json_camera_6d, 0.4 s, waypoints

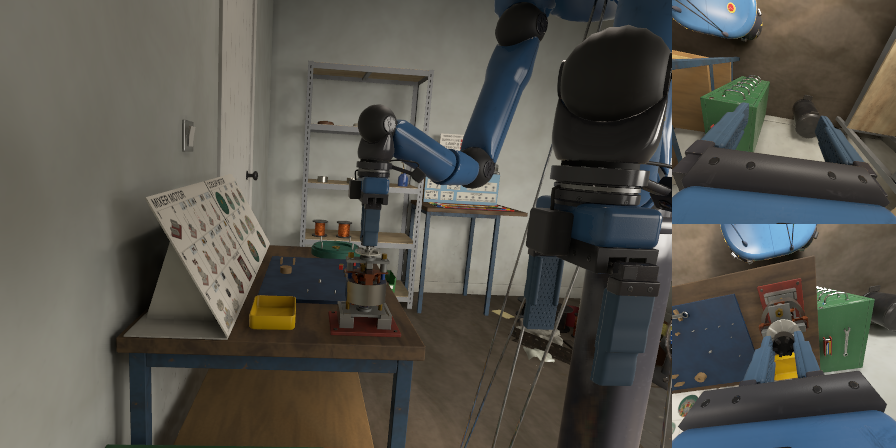R 66 28 856, -6 98 16, 6 17 -98, 29. L 209 102 376, -6 98 16, 7 17 -98, 94. Base. Camera 350, 6 -98 -16
{"right": {"position": [0.066, 0.028, 0.856], "rotation": [0.996, 0.049, 0.071, 0.062, 0.167, -0.984], "gripper": 0.029}, "left": {"position": [0.209, 0.102, 0.376], "rotation": [0.996, 0.046, 0.079, 0.070, 0.167, -0.983], "gripper": 0.094}, "base": [0.000, 0.000, 0.000]}

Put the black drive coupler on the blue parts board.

{"right": {"position": [0.067, 0.020, 0.855], "rotation": [0.996, 0.047, 0.080, 0.071, 0.168, -0.983], "gripper": 0.020}, "left": {"position": [0.210, 0.102, 0.377], "rotation": [0.996, 0.047, 0.079, 0.070, 0.167, -0.983], "gripper": 0.094}, "base": [0.000, 0.000, 0.001]}
